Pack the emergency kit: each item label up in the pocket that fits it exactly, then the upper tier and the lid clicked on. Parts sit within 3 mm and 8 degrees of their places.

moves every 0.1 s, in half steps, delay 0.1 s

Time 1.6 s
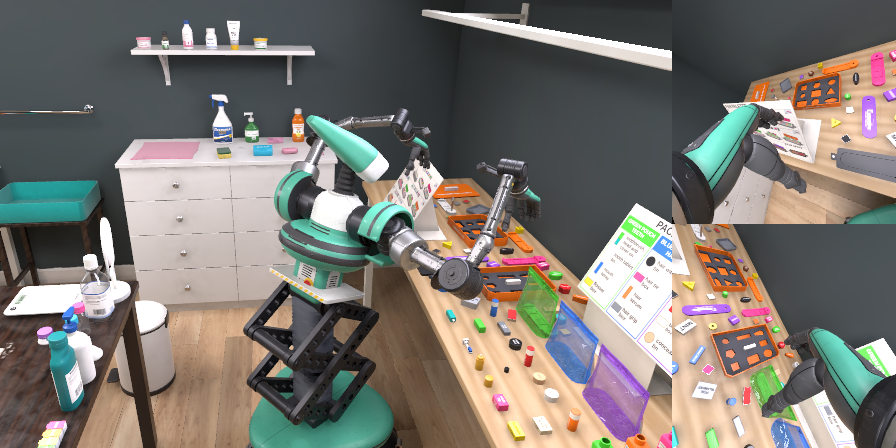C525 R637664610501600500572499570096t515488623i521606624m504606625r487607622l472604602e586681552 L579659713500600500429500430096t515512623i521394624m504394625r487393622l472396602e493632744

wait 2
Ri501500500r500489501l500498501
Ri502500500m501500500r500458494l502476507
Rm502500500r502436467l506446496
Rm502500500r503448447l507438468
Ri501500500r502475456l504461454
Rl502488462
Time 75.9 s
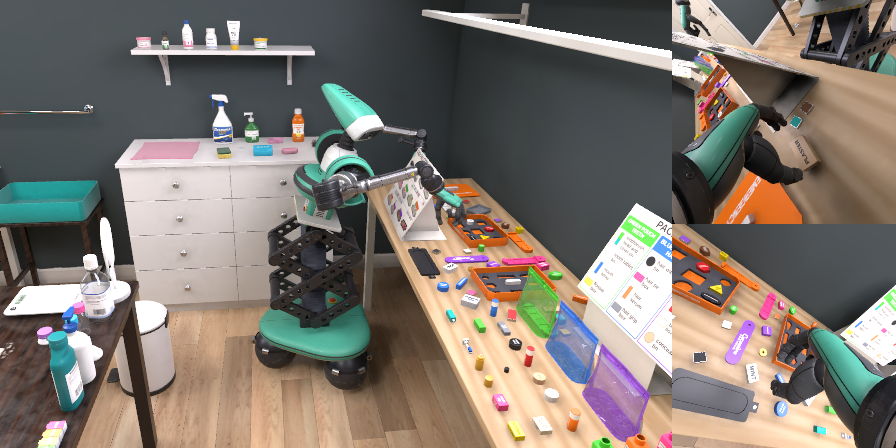C525 R602691670501600500600499499035t515521624i524572626m506572626r490540566l479540559e496665661 L600724863500600500524500597074t515498625i523409625m506408625r490460566l478461559e531669907

R497498497
hold
hold
hold
L499510504500496500500
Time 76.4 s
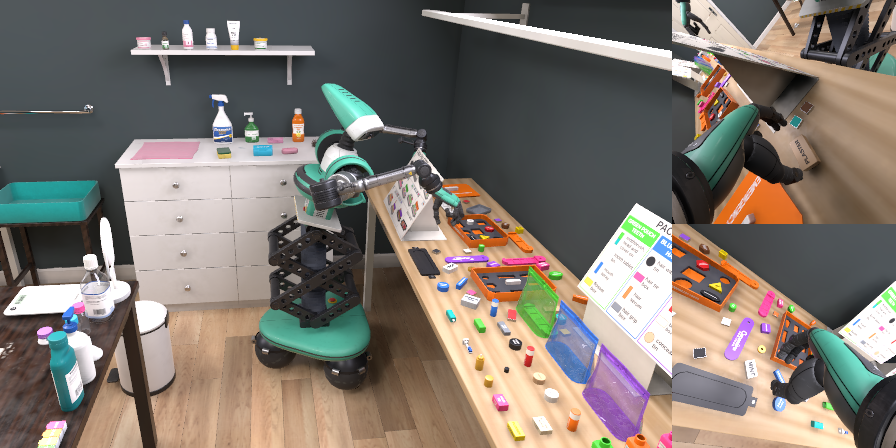C525 R600690669500600500600500499035t515521624i524572626m506572626r490540566l479540559e495665662 L601723863500600500524500597074t515498625i523409625m506408625r490460566l478461559e531669907

L497520505500490500500
L495534505500488500500
L495542505500488500500
L497544503
L498540501500496500500
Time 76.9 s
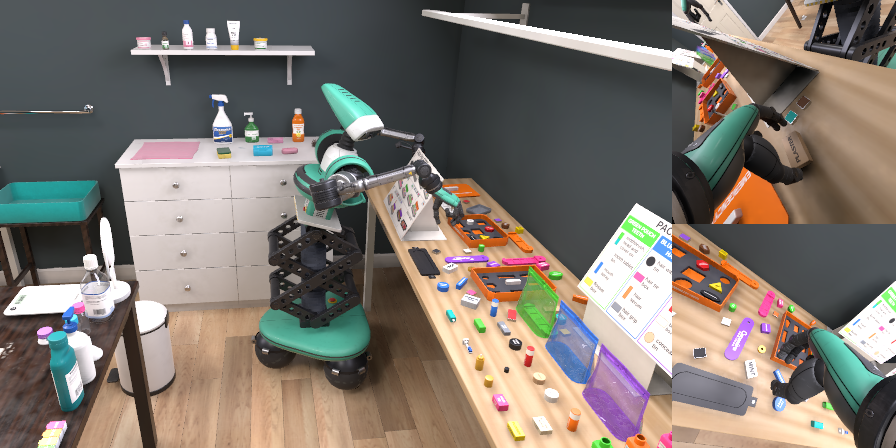C525 R600690669500600500600500499035t515521624i524572626m506572626r490540566l479540559e495665662 L600731864500600500516500599074t515498625i523409625m506408625r490460566l478461559e529671908

L500534502
L500528502
L500520500
L500512500
L500506500
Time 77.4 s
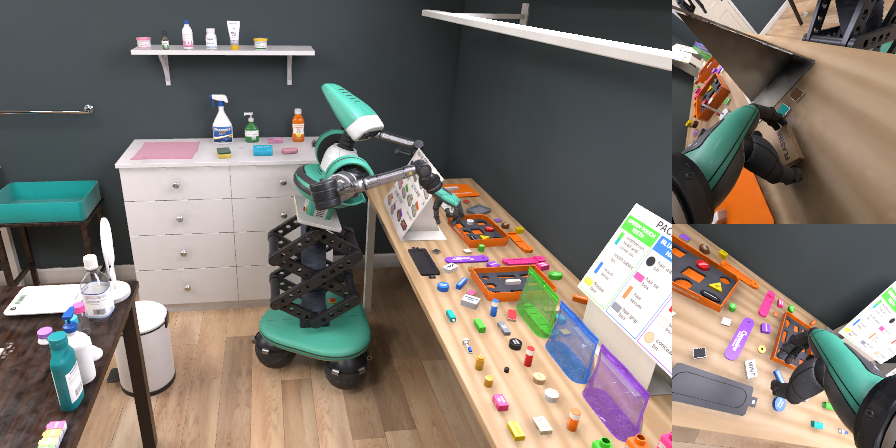C525 R600690669500600500600500499035t515521624i524572626m506572626r490540566l479540559e495665662 L600738864499600500516500599074t515498625i523409625m506408625r490460566l478461559e529674908

hold
hold
L500494498
L503486497e502492499
Le502492499
hold
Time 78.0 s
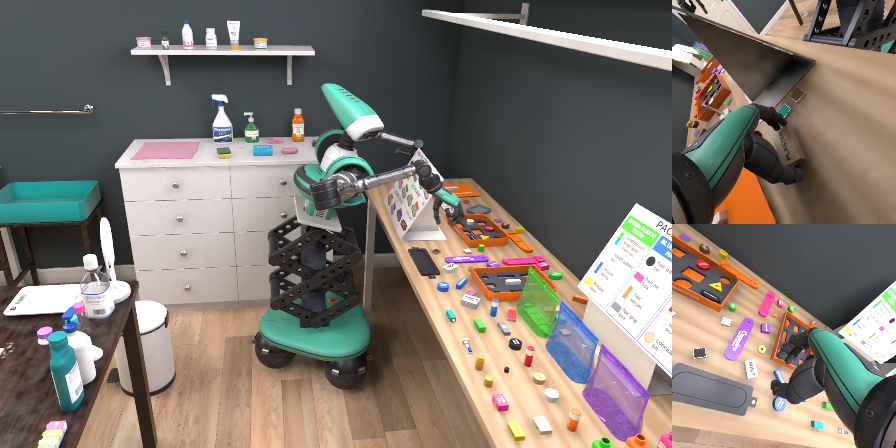C525 R600690669500600500600500499035t515521624i524572626m506572626r490540566l479540559e495665662 L600737864500600500516500599074t515498625i523409625m506408625r490460566l478461559e529673908

hold
L500498500
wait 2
Lt500499500i500503500m500503500
Lt500493500i500509500m500508500
Lt500489500i500512500m500512500
Lt500490500i500505500m500510500
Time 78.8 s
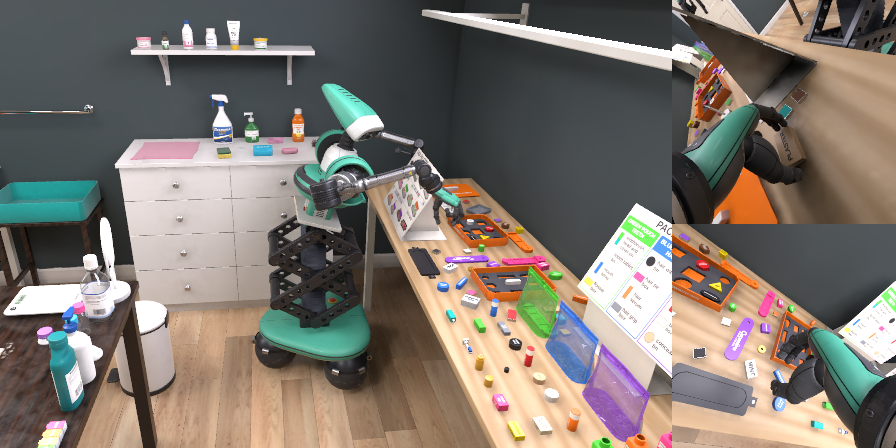C525 R600690669500600500600500499035t515521624i524572626m506572626r490540566l479540559e495665662 L600737864500600500516500599069t515496625i523412625m506411625r490460566l478461559e530673908

Lt500497500m500505500
Lt500498500i500502500m500501500
Lt500493500i500505500m500503499r500500498l501500498
Lt500486499i500508500m500506499r500500497
L500496500t500485499l501499497
L500478500t501485499i500508500m500507499r500500497
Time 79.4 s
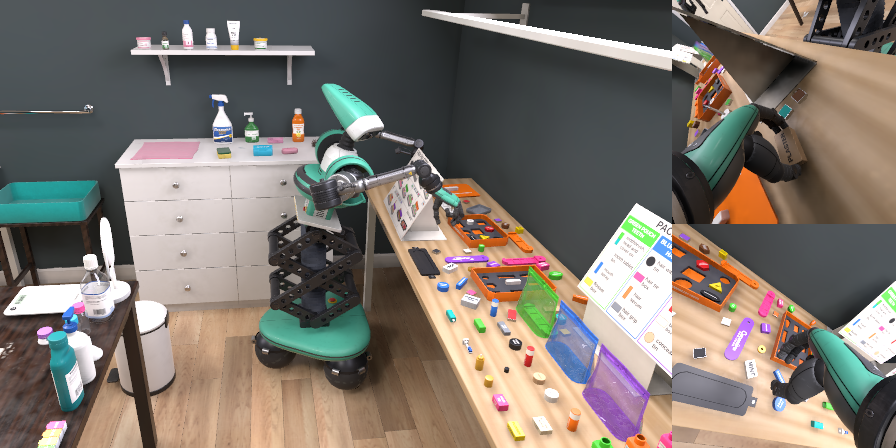C525 R600690669500600500600500499035t515521624i524572626m506572626r490540566l479540559e495665662 L600737864500600500516500599058t515491625i524418625m506418625r490460564l479461558e530673908

L500454500i499508499m500508498r500500497l501500498
L498422500l500500498
L498398500r500500497l500500498e492472500
L498378500e495464497
Re500504498 L500372502500498500500m500507499r500499497l500499498e499464494
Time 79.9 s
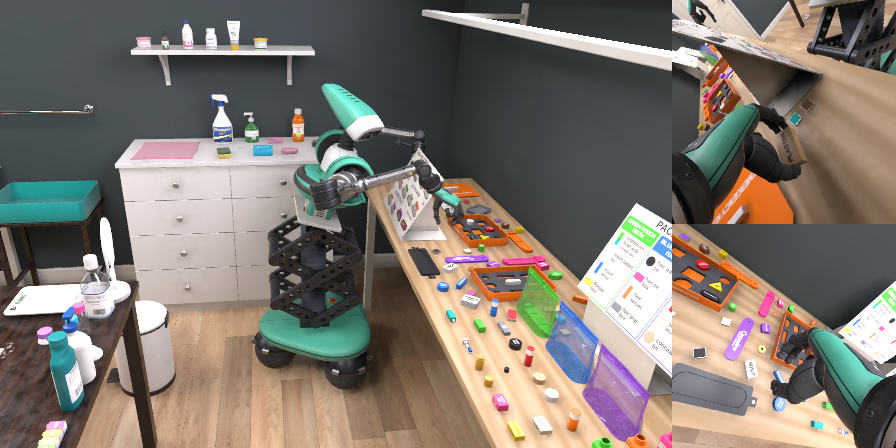C525 R600690669500600500600500499035t515521624i524572626m506572626r490540566l479540559e495665662 L600723864500600500516500599057t515491625i523419625m506419625r490460560l479460555e528670908

L500382510500492500500e497470495
L503400523502484500500
R500498500 L505426547502468499500r499499498l500499498
L506452569504452499500
L506476586505438497500
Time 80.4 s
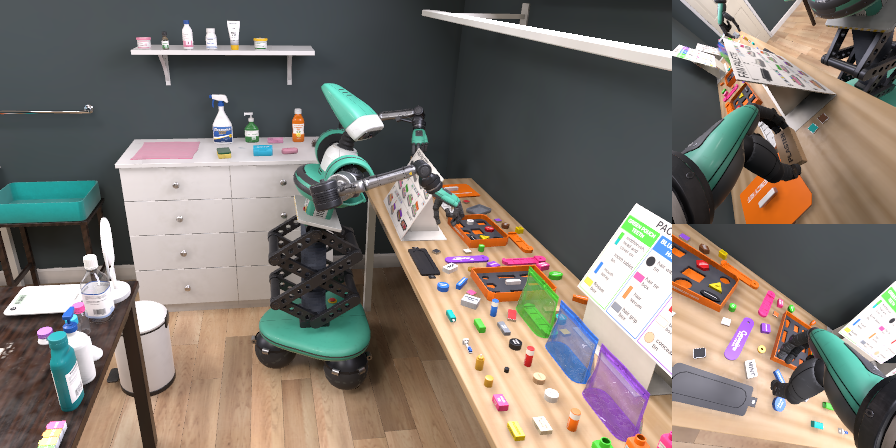C525 R600691669500600500600500499035t515521624i524572626m506572626r490540566l479540559e495666661 L601696868501600501504499600057t515491625i523419625m506419625r490459557l479459552e526663908

L509488593505434497500r500498499
L510498595505432495500
L511498593506432493500
L511500593506434493500
L510498595504434493500
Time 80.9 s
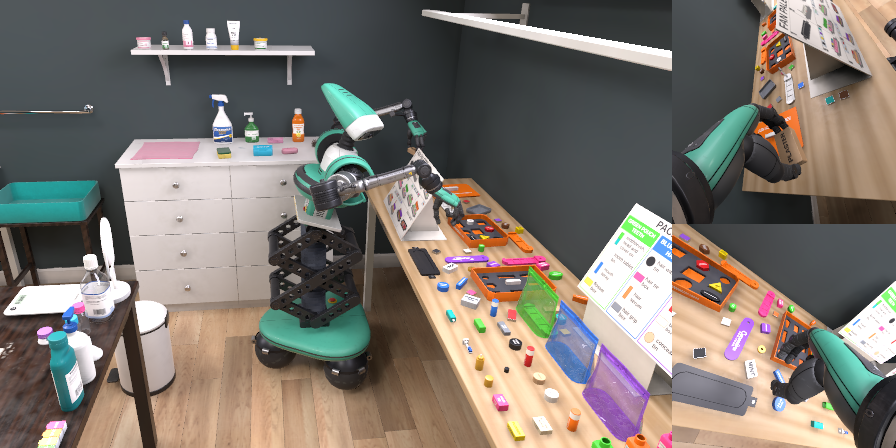C525 R600690669500600500600500499035t515521624i524572626m506572626r490540566l479540559e495666661 L603693891502600506449496586057t515491625i523419625m506419625r490457556l478458551e514668912

L510500595504432491500
L510500595504432491500
L509498593504434491500
L511498593504434491500
L509500593505432489500
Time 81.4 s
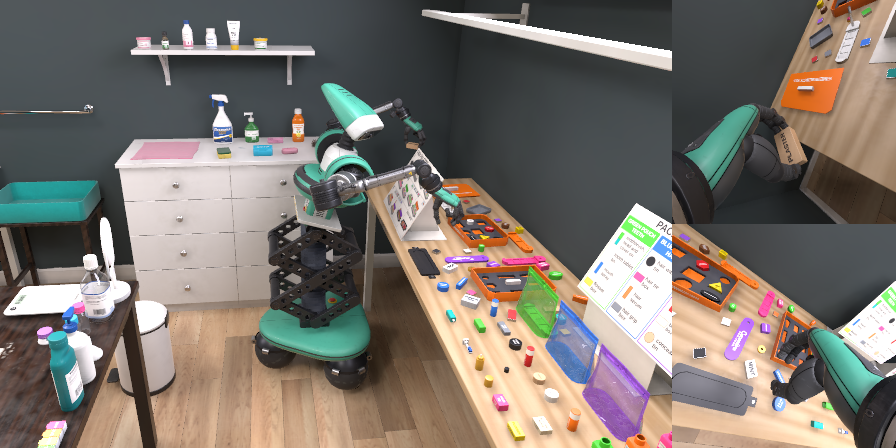C525 R600690669500600500600500499035t515521624i524572626m506572626r490540566l479540559e495666661 L605692916503599510410499543057t515491625i523419625m506419625r490457556l478458551e506673913

L507500590505432489500
L500498584505434487500
L495498579505434487500
L489498573505434487500
L485496570503432486500
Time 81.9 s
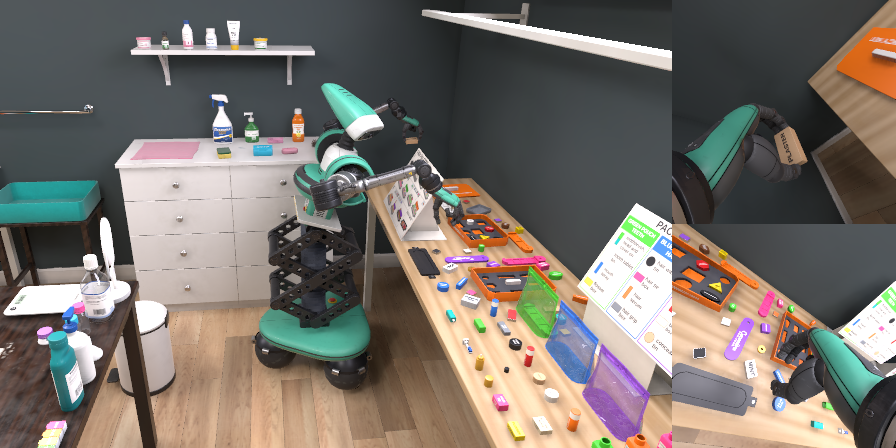C525 R600690669500600500600500499035t515521624i524572626m506572626r490540566l479540559e495666661 L606692938506599515401508486057t515491625i523419625m506419625r490457556l478458551e503676913

L483496570503432486500
L485496570504434484500
L486498569502434484500
L484498568502434484500
L484496568502434484500
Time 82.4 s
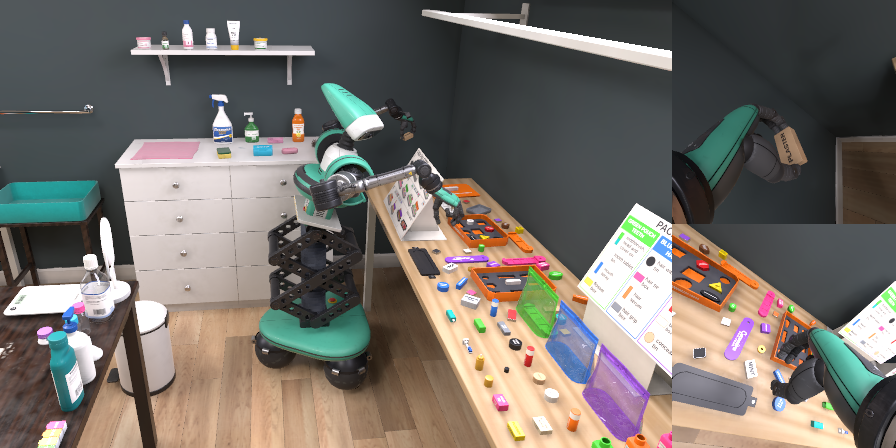C525 R600690669500600500600500499035t515521624i524572626m506572626r490540566l479540559e495666661 L602691956508598520427520434057t515491625i523419625m506419625r490457556l478458551e502676913

L486496569502434484500
Re502500500 L486496569502434482500e533476498
L486498567500436482500e538470497
L485494564500442484500
L487498554499448485500
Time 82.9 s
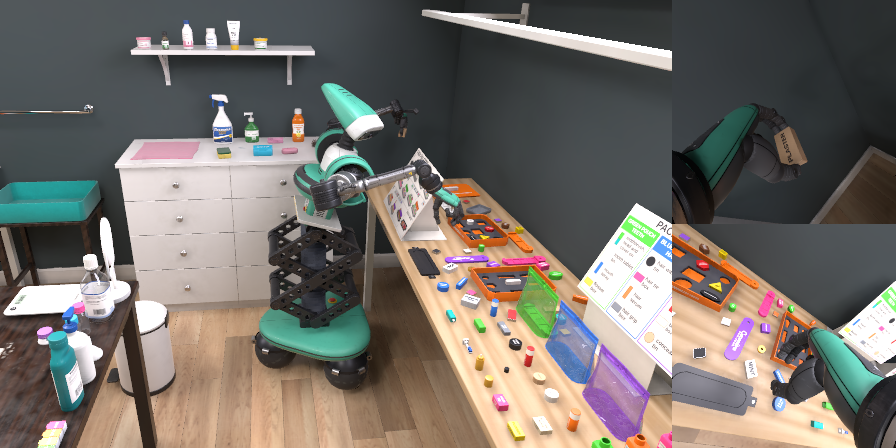C525 R600690669500600500600500499035t515521624i524572626m506572626r490540566l479540559e495666661 L598691972509596525472527408057t515491625i523419625m506419625r490457556l478458551e508672913

L489498545501456488500
L494498535502464490500
L496498526501476494500
L496498516501484494500
L498498508
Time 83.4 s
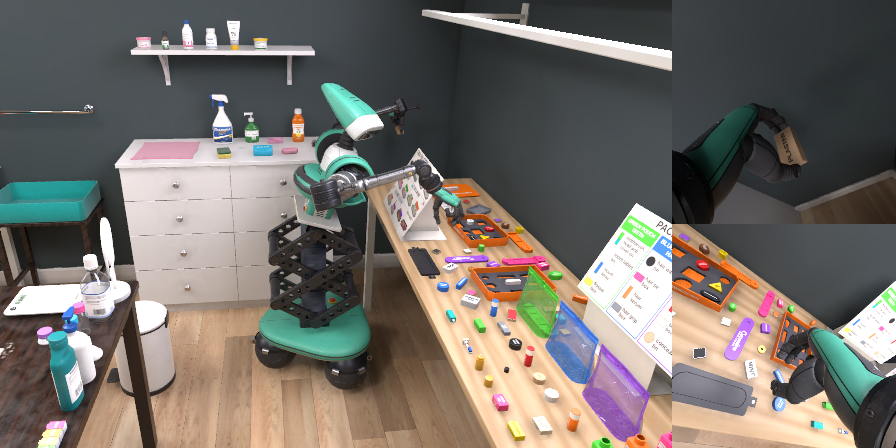C525 R600690669500600500600500499035t515521624i524572626m506572626r490540566l479540559e495665661 L595690985510595529515527405057t515491625i523419625m506419625r490457556l478458551e518668911

hold
hold
hold
B500499500
B500496500
B501491500
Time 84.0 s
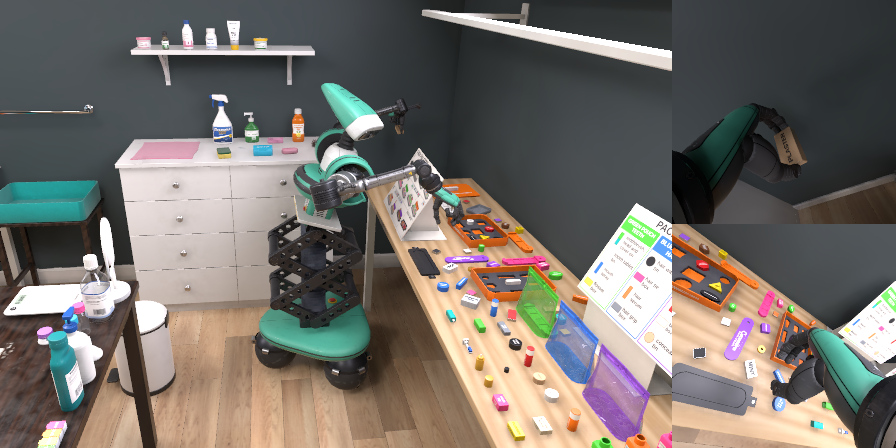C525 R600690669500600500600500499035t515521624i524572626m506572626r490540566l479540559e495665661 L595690986511595530518528406057t515491625i523419625m506419625r490457556l478458551e519667910

B501485500
B502479500
B502474500
B502469499
B502464499
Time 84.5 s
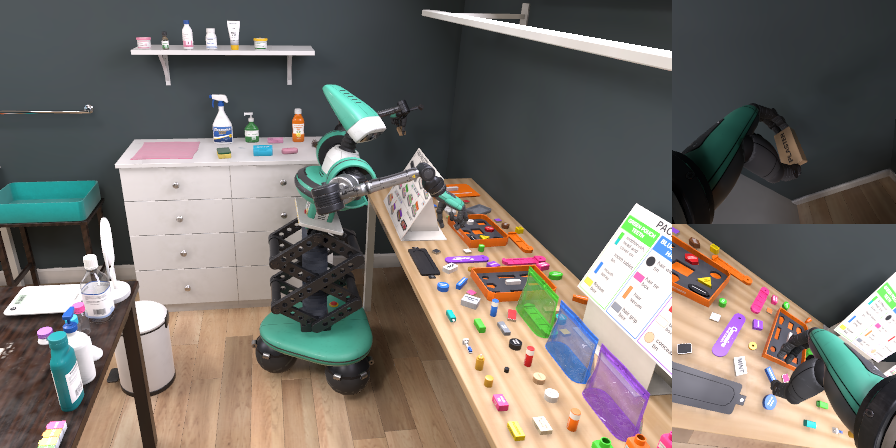C525 R602690660500600500600500499035t515521624i524572626m506572626r490540566l479540559e497665653 L597690977511595530518528406057t515491625i523419625m506419625r490457556l478458551e521668902

B503459500
B503454500
B503450500
B504446499
B504442500
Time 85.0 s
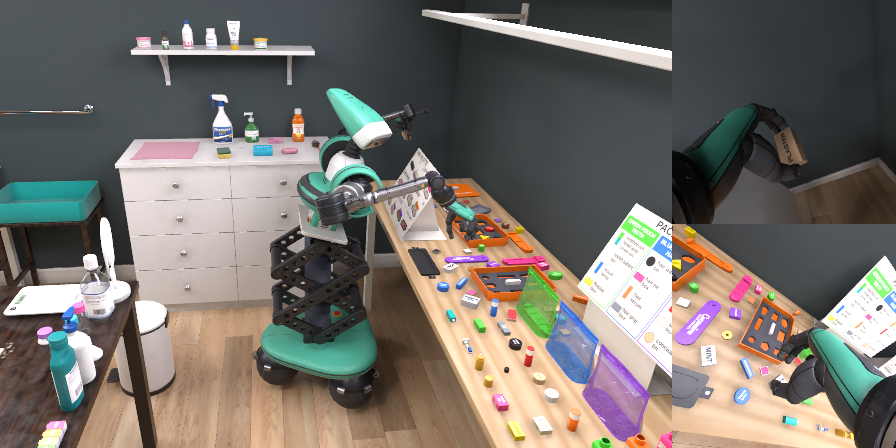C525 R606690637500600500600500499035t515521624i524572626m506572626r490540566l479540559e501665632 L601690955511595530518528406057t515491625i523419625m506419625r490457556l478458551e525668881

B504438499
B504435500
B505432499
B505429500
B505427499
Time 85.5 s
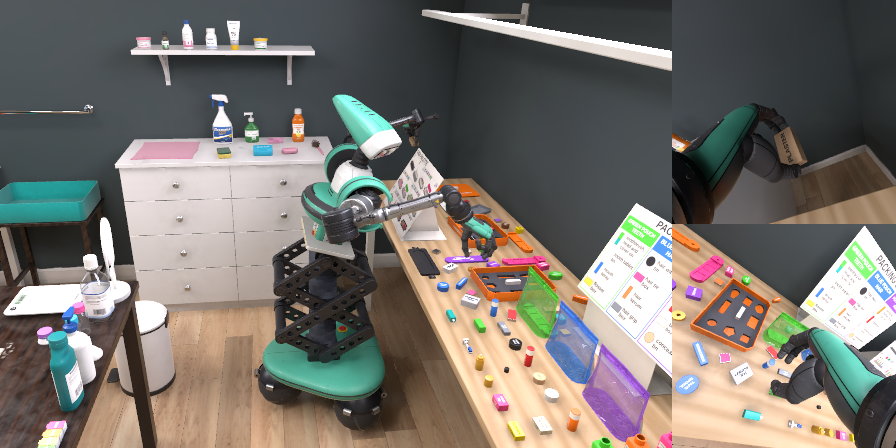C525 R612690605500600500600500499035t515521624i524572626m506572626r490540566l479540559e506665601 L608690922511595530518528406057t515491625i523419625m506419625r490457556l478458551e531668850

B505425500
B505424499
B505423500
B505422499
B505421500
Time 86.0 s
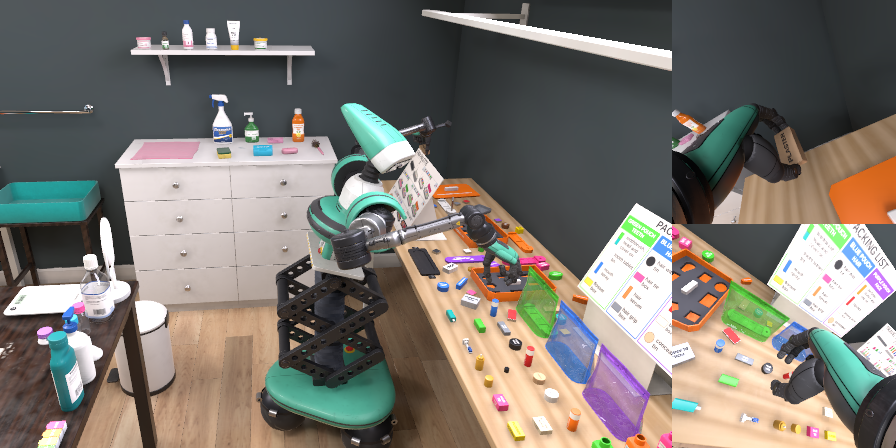C525 R619690567500600500600500499035t515521624i524572626m506572626r490540566l479540559e513665564 L615690884511595530518528406057t515491625i523419625m506419625r490457556l478458551e538668813

B505421499
B506422499
B506422499
B505423500
B505425500
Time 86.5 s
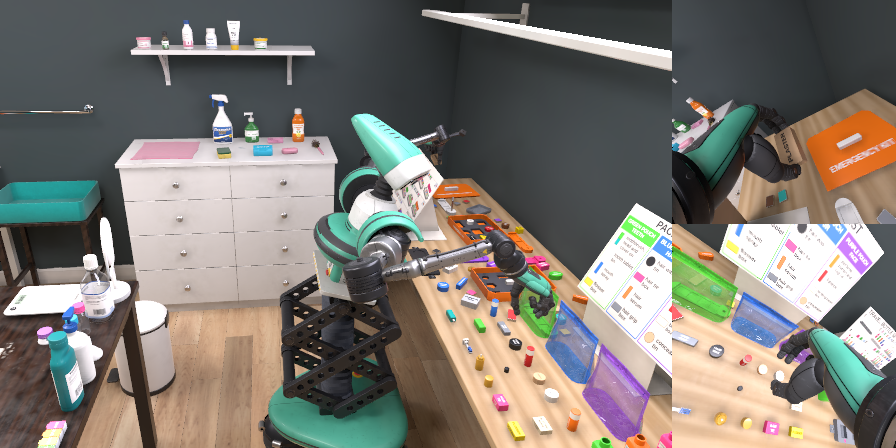C525 R626690528500600500600500498035t515521624i524572626m506572626r490540566l479540559e520665525 L624690845511595530517528405057t515491625i523419625m506419625r490457556l478458551e546667774

B505427499
B505429499
B504432500
B504435500
B504438499
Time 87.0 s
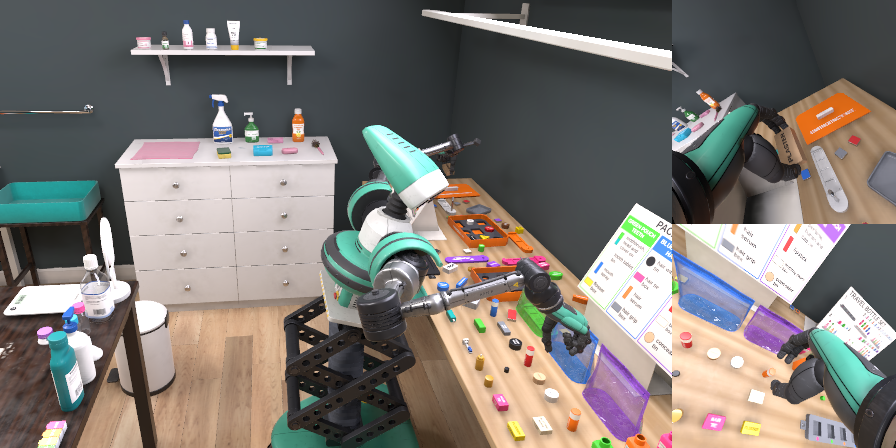C525 R633691492500600500600500498035t515521624i524572626m506572626r490540566l479540559e527665489 L630690809511595530517528406057t515491625i523419625m506419625r490457556l478458551e553668738

B504441499
B504446500
B504450500
B503454499
B502458499
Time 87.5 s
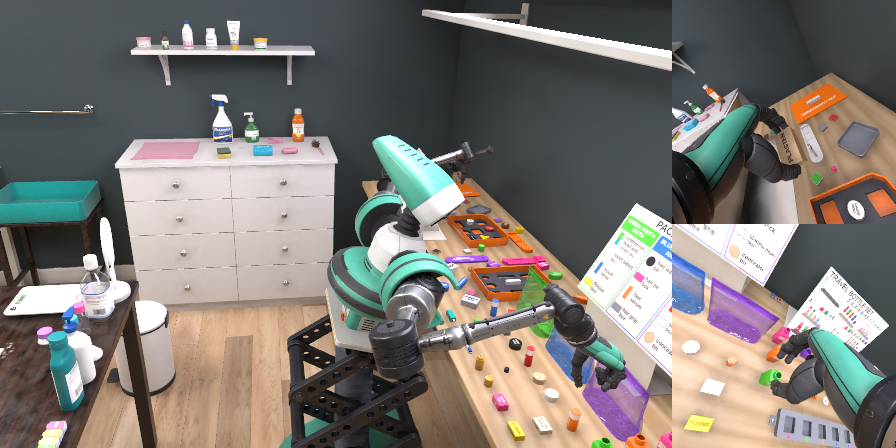C525 R638690464500600500600500498035t515521624i524572626m506572626r490540566l479540559e532665460 L636690781511595530517528405057t515491625i523419625m506419625r490457556l478458551e558668709

B502463500
B503468500
B502473500
B501479500
B501484500
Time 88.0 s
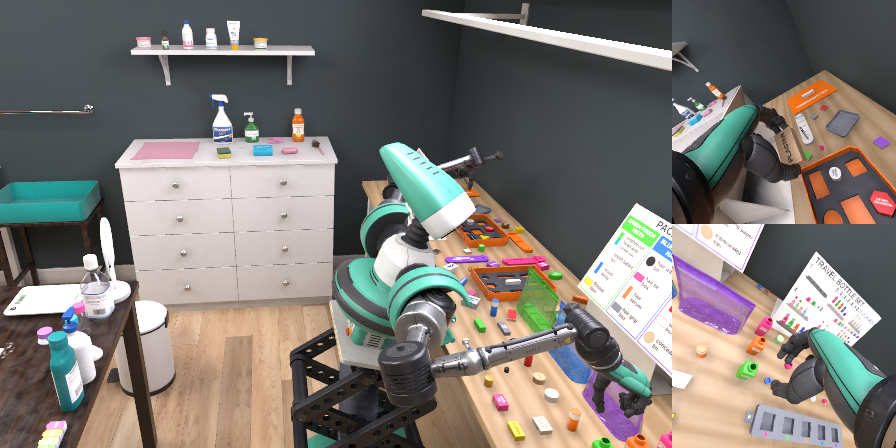C525 R641691447500600500600500498035t515521624i524572626m506572626r490540566l479540559e535665442 L639690765511595530517528405057t515491625i523419625m506419625r490457556l478458551e562667691

B501490500
B501495500
hold
hold
hold
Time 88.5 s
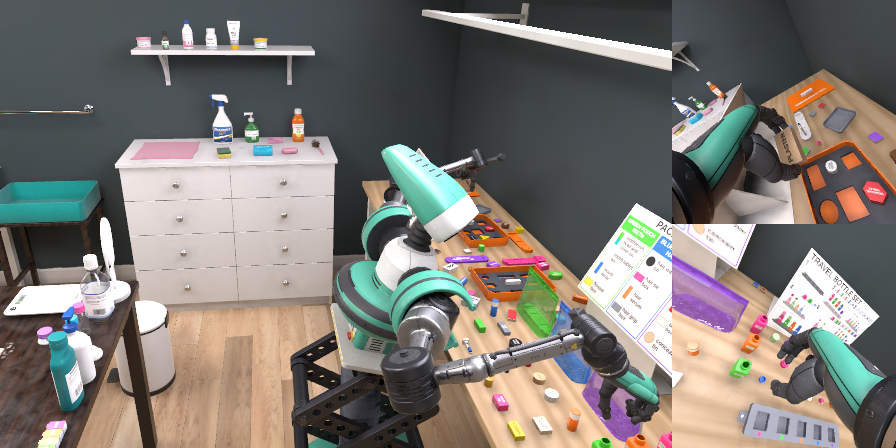C525 R641690444500600500600500498035t515521624i524572626m506572626r490540566l479540559e536665437 L640690761511595530517528405057t515491625i523419625m506419625r490457556l478458551e563668686

hold
hold
hold
hold
L494518507
L491538512500498500500
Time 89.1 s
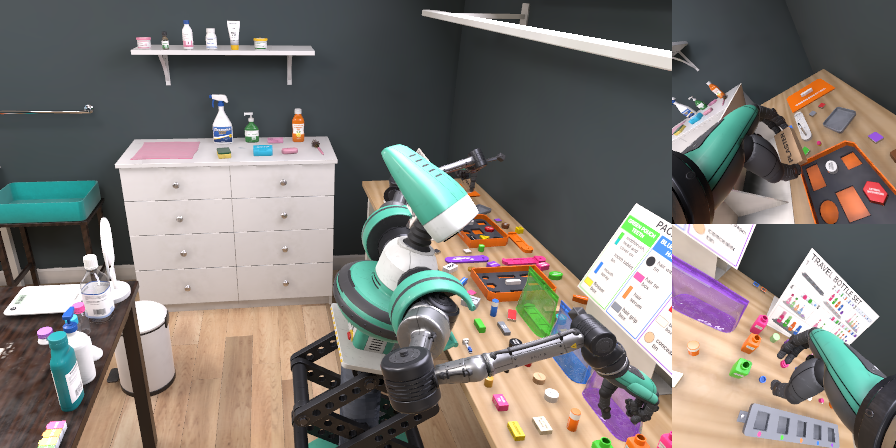C525 R641690444500600500600500498035t515521624i524572626m506572626r490540566l479540559e536665438 L640690761511595530517528405057t515491625i523419625m506419625r490457556l478458551e563668686

L484566523
L481584528500496500500
L476594531
L479590528498496500500
L485578519
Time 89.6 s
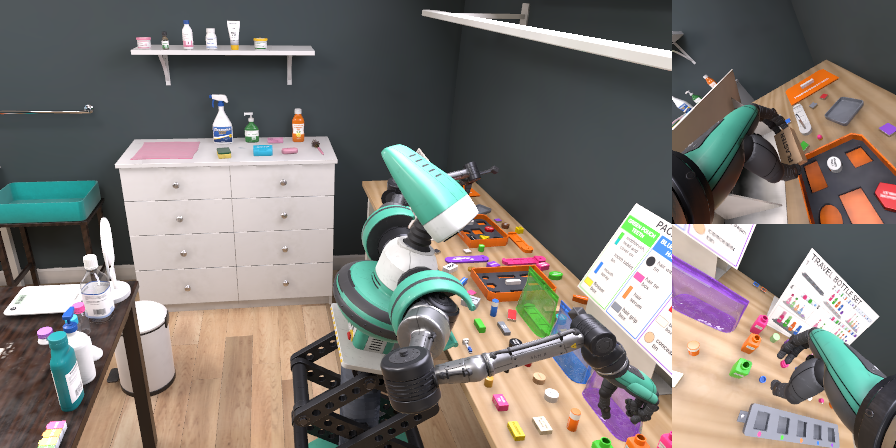C525 R641690444500600500600500498035t515521624i524572626m506572626r490540566l479540559e536665438 L636707767510595530519528406057t515491625i523419625m506419625r490457556l478458551e560672688

L491564510
L495546505
L498530501i500508500m499506500
L500514500
hold
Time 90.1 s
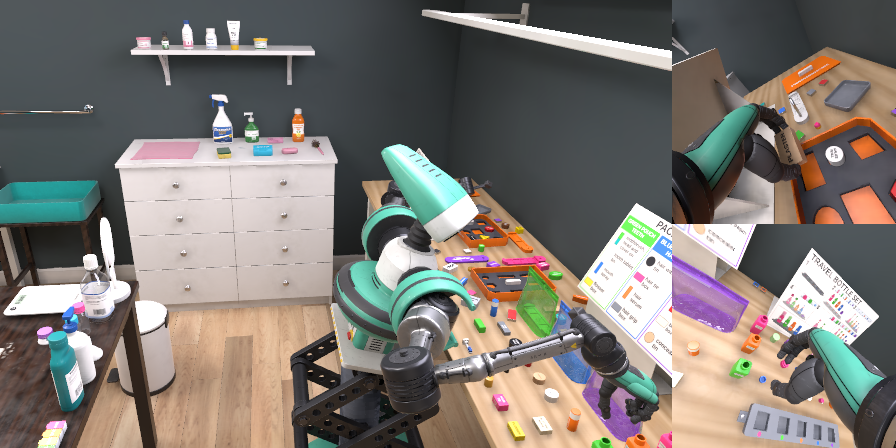C525 R641690444500600500600500498035t515521624i524572626m506572626r490540566l479540559e536665438 L633722770510595529520527406057t515491625i523419625m506418625r490457556l478458551e560676688

hold
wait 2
L504508491502500500500
L510518482
L514524477501500502500
L513524479
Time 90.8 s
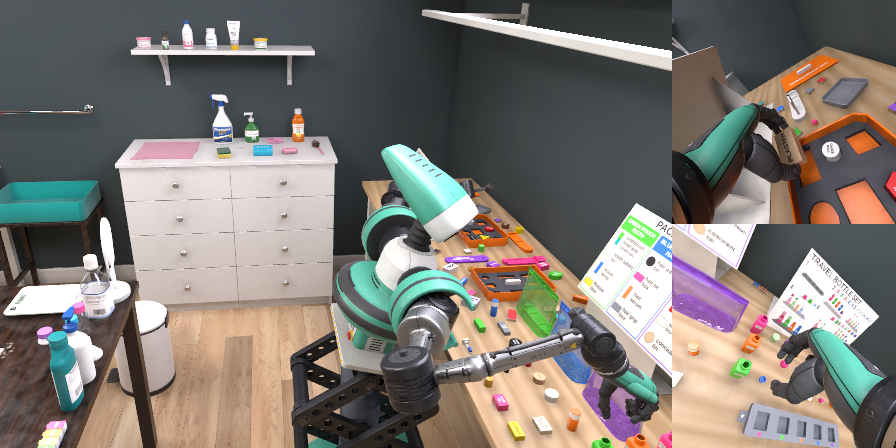C525 R641690444500600500600500498035t515521624i524572626m506572626r490540566l479540559e536665438 L634724768510595530520528406057t515491625i524419626m506418626r490457556l478458551e561676688

L510524486e509496498
L503522495
L500516500500500500500
L498516500
L497510497
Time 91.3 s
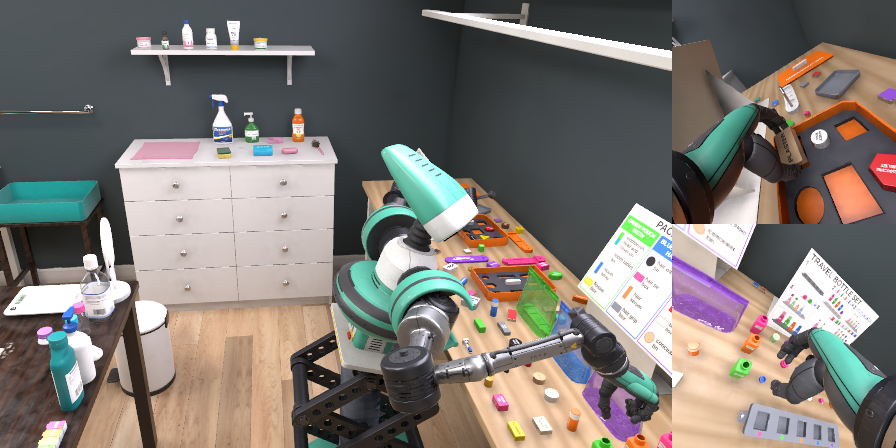C525 R641690444500600500600500498035t515521624i524572626m506572626r490540566l479540559e536665438 L636730765509595530520528406057t515491625i524419626m506418626r490457556l478458551e562676687

L495506495500500502500
L499502498498498508500
L504502499498498516500
L510504500497498520500
L508504500495498519500
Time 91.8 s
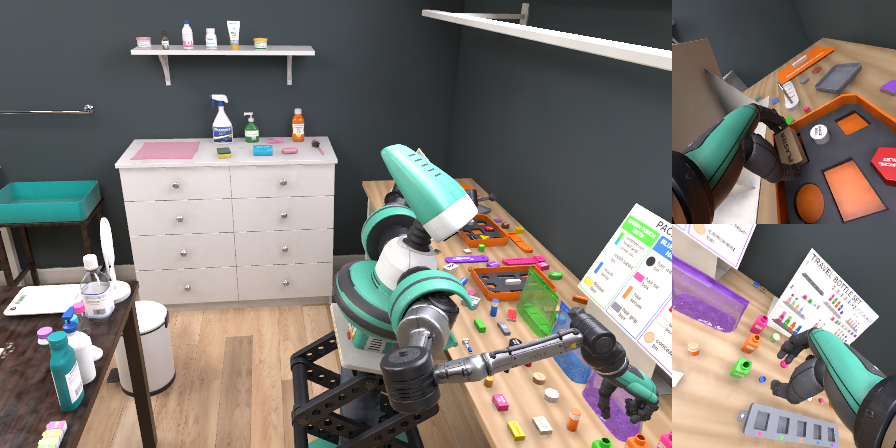C525 R641690444500600500600500498035t515521624i524572626m506572626r490540566l479540559e536665438 L636732765503595530519529406057t516491625i524419626m506418626r490457556l478458551e565676687

L506502499497498514500
hold
hold
hold
L500498500i499509499
L500494500501500496500
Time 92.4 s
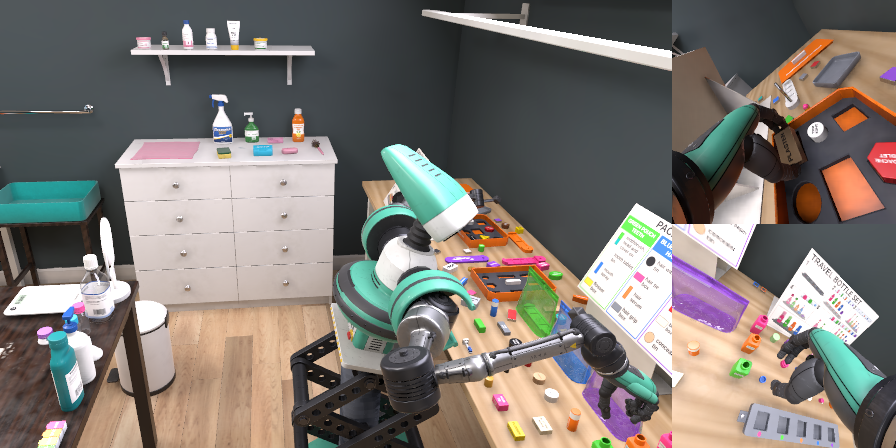C525 R641690444500600500600500498035t515521624i524572626m506572626r490540566l479540559e536665438 L637732765494596528518528406057t515490625i524418626m506418626r490457556l478458551e572676685

L496490501506502483500
L491490504509504471500
L489498504508504477500i500508499m501507498
L494506501
L499510496
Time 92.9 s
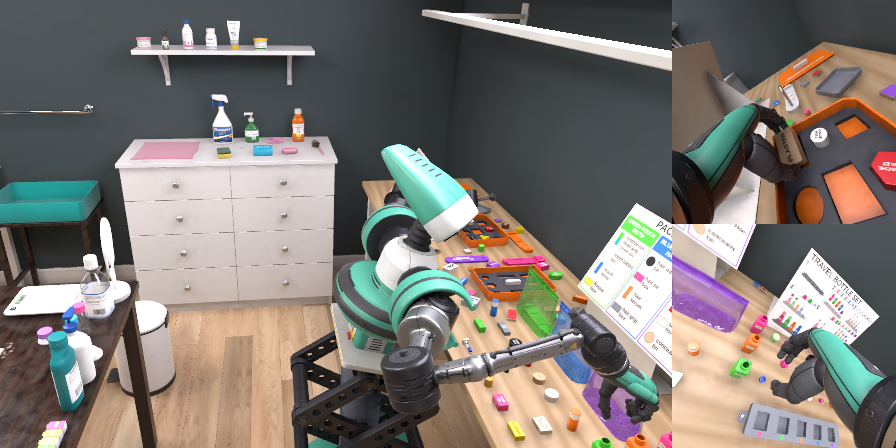C525 R641690444500600500600500498035t515521624i524572626m506572626r490540566l479540559e536665438 L636731765507594532520530407057t515491625i523419626m506418626r490457556l478458551e563677687

L497506495
L499502496498498508500
L502502499496498516500
L508502500495498519500
L508502500495498519500
